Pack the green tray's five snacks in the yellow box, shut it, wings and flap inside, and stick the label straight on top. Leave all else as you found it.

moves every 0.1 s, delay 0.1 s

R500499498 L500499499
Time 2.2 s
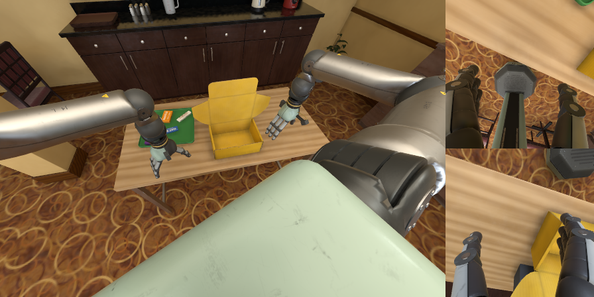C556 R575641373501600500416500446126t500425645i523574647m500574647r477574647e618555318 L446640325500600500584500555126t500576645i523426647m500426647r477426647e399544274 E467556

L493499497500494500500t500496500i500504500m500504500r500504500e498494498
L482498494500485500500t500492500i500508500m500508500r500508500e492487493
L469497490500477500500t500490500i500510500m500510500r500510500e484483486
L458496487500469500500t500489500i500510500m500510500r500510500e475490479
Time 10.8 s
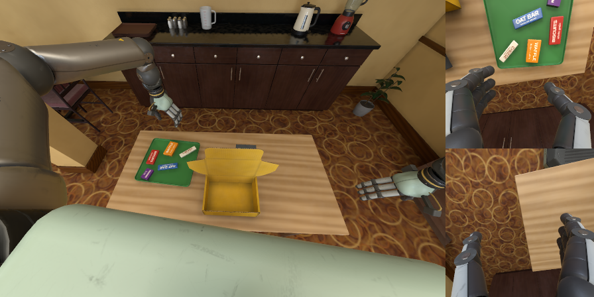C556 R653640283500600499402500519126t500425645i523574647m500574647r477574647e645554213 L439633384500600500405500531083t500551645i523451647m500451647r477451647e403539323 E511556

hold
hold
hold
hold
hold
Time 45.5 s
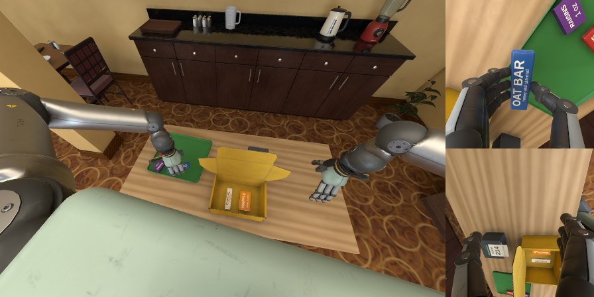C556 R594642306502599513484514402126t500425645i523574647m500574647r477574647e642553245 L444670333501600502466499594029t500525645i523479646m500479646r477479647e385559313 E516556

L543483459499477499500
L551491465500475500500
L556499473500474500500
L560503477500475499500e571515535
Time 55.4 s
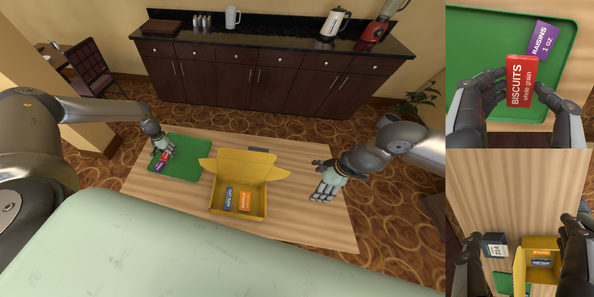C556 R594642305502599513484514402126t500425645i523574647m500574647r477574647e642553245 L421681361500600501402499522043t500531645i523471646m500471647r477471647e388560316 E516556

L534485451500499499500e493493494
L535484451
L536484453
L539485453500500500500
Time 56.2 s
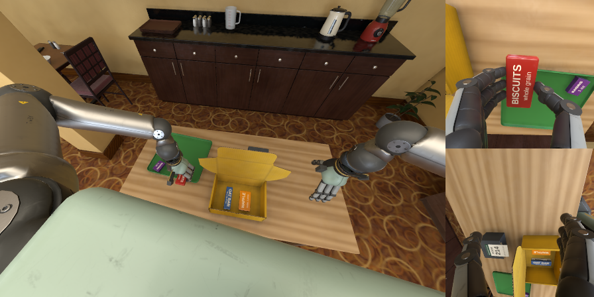C556 R594642306502599513484514402126t500425645i523574647m500574647r477574647e642553245 L454668322500600502402500520043t500531645i523471646m500471647r477471647e388559316 E516556

L550488468e555503534
L553490471
L554491474
L556493477500499500500e573504522
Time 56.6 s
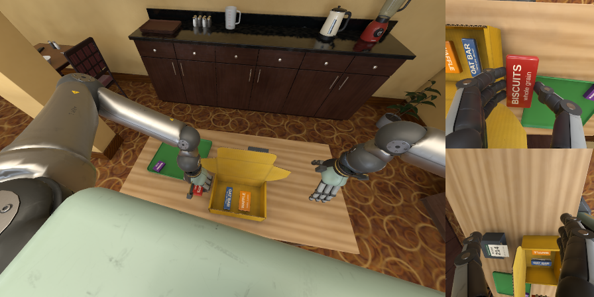C556 R594642305502599513484513402126t500425645i523574647m500574647r477574647e642554245 L476664309500600503402500520043t500531645i523471646m500471647r477471647e411561330 E516556

L557495480e579494516
L558498484501499500500e577495508
L559501488e568502500
L559505491501499499500e560508494
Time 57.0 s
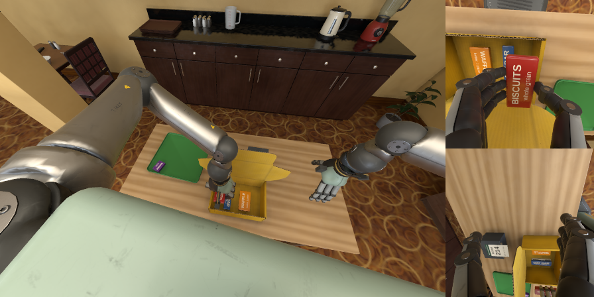C556 R594642305502599513484514402126t500425645i523574647m500574647r477574647e641553245 L502663301500600504402499518043t500531645i523471646m500471647r477471647e444560337 E516556

L557508494501498499500e551515490
L550515496
L538524497
L521533499
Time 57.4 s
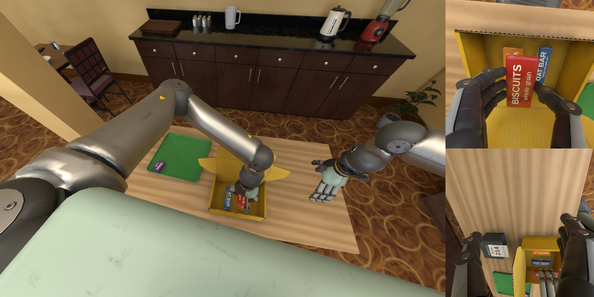C556 R594642305502599513484514402126t500425645i523574647m500574647r477574647e641553245 L525668299500600504401499516043t500531645i523471646m500471647r477471647e467566333 E516556

L507539500
L499537500
L498533500
L498524500501500499500
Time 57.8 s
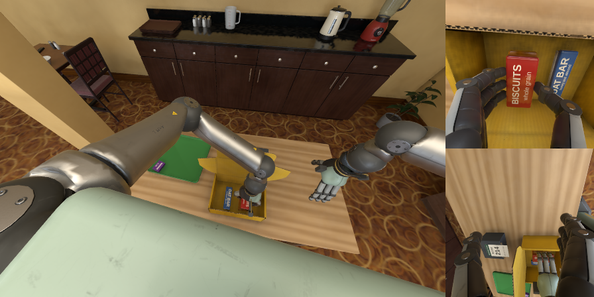C556 R594642305502599513484514402126t500425645i523574647m500574647r477574647e641553245 L529684299500600504401499516043t500531645i523471646m500471647r477471647e473577329 E516556

L499515499
L499507499
L499502499
hold
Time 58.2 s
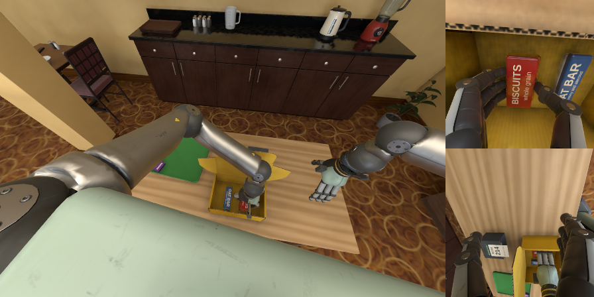C556 R594642305502599513484514402126t500425645i523574647m500574647r477574647e641553245 L529690300500600505401500516043t500531645i523471646m500471647r477471647e473581327 E516556

hold
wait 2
Lt500490498i500505499m500505499r500506499
L499498500t500501500i500501500m500501500r500501500
L499497500i500499500m500499500r500499500
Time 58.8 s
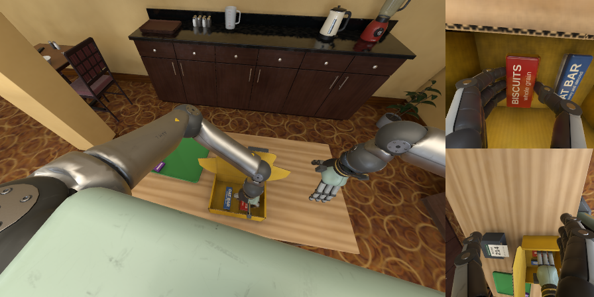C556 R594642306502599513484514402126t500425645i523574647m500574647r477574647e641553245 L529690299501600505401500516043t500532645i523471646m500471647r477471647e473582327 E516556

hold
L499498499t500500499i500499500m500498500r500499500
L499495499i500499500r500499500e502495501
L499484499t500504500i500495500m500495500r500494500e501488504
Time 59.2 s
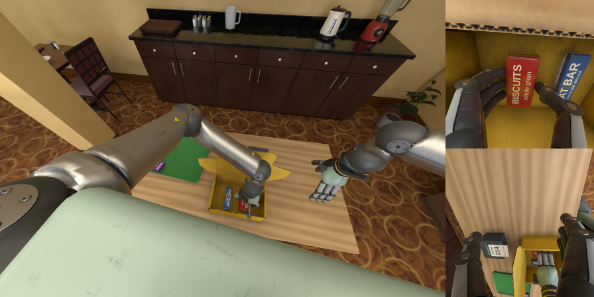C556 R594642305502599513484514402126t500425645i523574647m500574647r477574647e641553245 L529690299501600505401500516047t500534645i523469647m500469647r477470647e473581327 E516556

L499472499t500508500i500493500m500493500r500492500e499482507
L497459499t500506501e497476509
L493452500e497465511
L475458501500502500500t500501500e486459514
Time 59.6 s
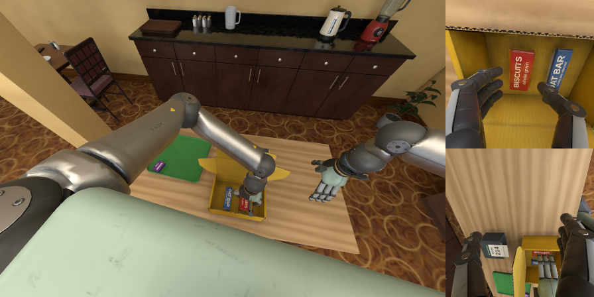C556 R594642305502599513484513402126t500425645i523574647m500574647r477574647e641554245 L528676299501600505401500516059t500540645i523463647m500463647r477463647e472574330 E516556

L455472501499505501500e468469515
L443485502498506501500e454482513
L438492503498507501500
L437497506499507500500
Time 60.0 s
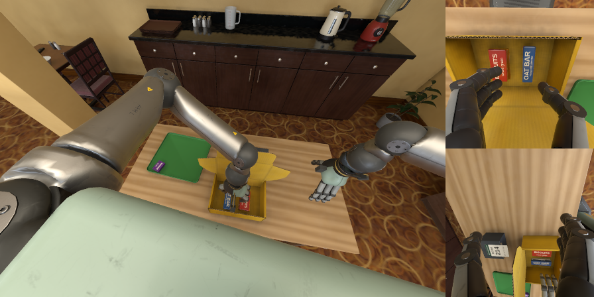C556 R594642306502599513484514402126t500425645i523574647m500574647r477574647e641553245 L509665301501600504403500523060t500540645i523463647m500463647r477462647e460560336 E516556

L438500510499507501500e430500501
L441503513499505501500e427500495
L441505516e427498487
L442507519500501500500e428493481
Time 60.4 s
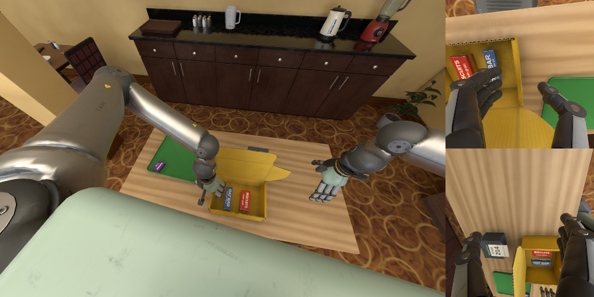C556 R594642305502599513484514402126t500425645i523574647m500574647r477574647e642553245 L483666305501600502405500532060t500540645i523463647m500462647r477462647e430559336 E516556

L444509521500501500500e429496474
L445510523500501500500e433501466
L444511525500502500500e436505459
L446511526e447504459
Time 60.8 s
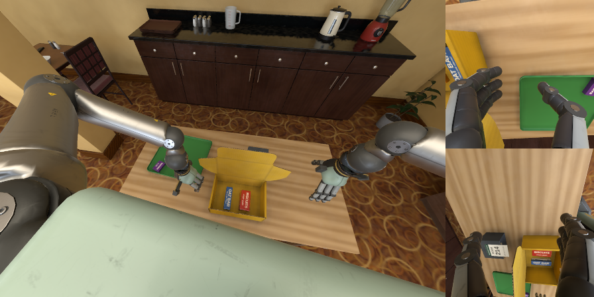C556 R594642305502599513484514402126t500425645i523574647m500574647r477574647e642554245 L459670315501600502406500533060t500540645i523463647m500462647r477462647e399558325 E516556

L447511527e461500464
L448511529501501500500e469496469
L448511531500502500500
L450511533500504501500
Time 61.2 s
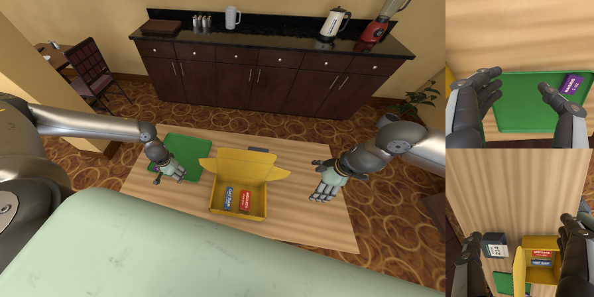C556 R594642306502599513484514402126t500425645i523574647m500574647r477574647e642553245 L435675327501600502406500535060t500540645i523463647m500462647r477462647e380558308 E516556

L452511533500505501500
L454511534500505500500
L457510534500506500500
L466507528500505501500
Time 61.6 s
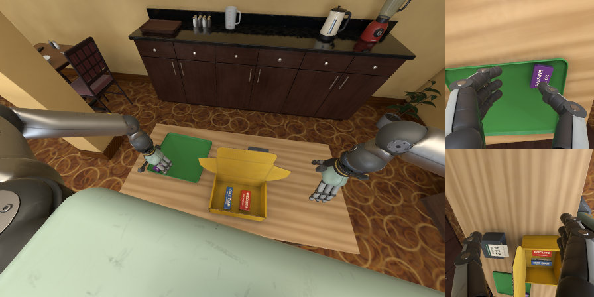C556 R594642306502599513484514402126t500425645i523574647m500574647r477574647e642553245 L414680342501600500409501542060t500540645i523463647m500462647r477462647e375558302 E516556

L477504520500503501500
L489502510
hold
hold
